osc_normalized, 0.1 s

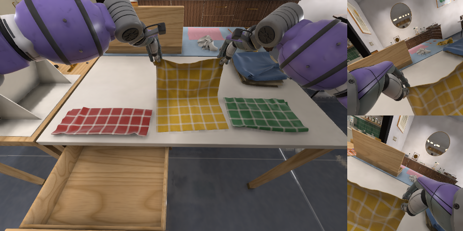R 681 -189 985, 20 20 -96, 98 0 21, 0, tips 16 44 122, 22 56 125, 4 55 124, -12 51 121. L 683 58 995, 20 -21 -96, -98 1 -20, 0, tips 15 -44 122, 22 -56 125, 4 -53 124, -13 -50 122. Base. Head 0 50. Camera 179 0 1252, 64 0 -77, 0 -100 0

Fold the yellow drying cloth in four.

[-0.006, 0.000, -0.013, 0.000, 0.000, 0.000, 1.00, 0.000, 0.000, 0.000, 0.000, 0.000, 0.000, 0.000, 0.000, 0.000, 0.000, 0.000, 0.000, -0.020, 0.000, -0.012, 0.000, 0.000, 0.000, 1.00, 0.000, 0.000, 0.000, 0.000, 0.000, 0.000, 0.000, 0.000, 0.000, 0.000, 0.000, 0.000, 0.000, 0.000, 0.000, 0.000, 0.000]
